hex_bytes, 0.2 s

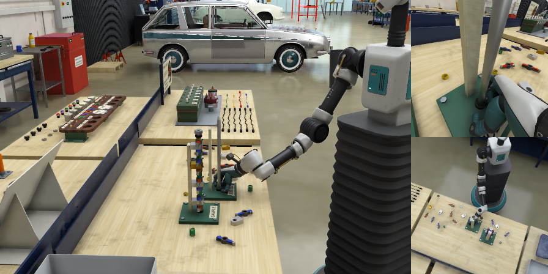R 44 834 1701, -45 86 -23, -45 0 89, 32, tips 16 14 107, 16 78 107, 6 43 73, -10 40 65, -22 40 58. Base. Camera 1587, 0 32 95, 100 1 0

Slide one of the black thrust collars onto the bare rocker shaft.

7B47FF789800800800A907F47FE7F9800800800800800800800800800800800800800800800
